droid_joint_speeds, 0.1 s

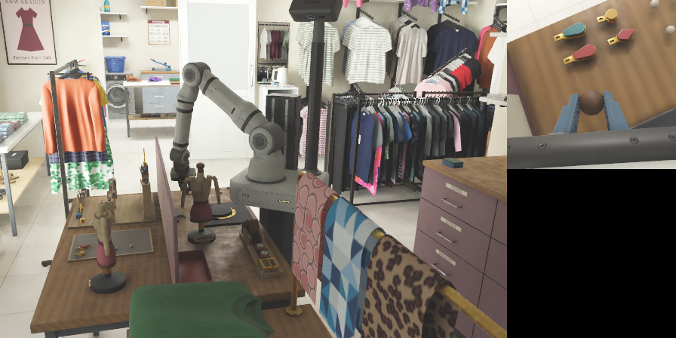R joints 98 50 119 -96 27 -21, -110 -461 74, -48 -14 -87, -28 96 0, 30. Torso joints 608. Base. Camera 1669 550 786, -90 -34 -29, -36 93 2

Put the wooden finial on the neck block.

[0.00, -0.01, 0.02, -0.03, 0.00, 0.03, 1.00, 0.001, 0.000, 0.000, 0.00]
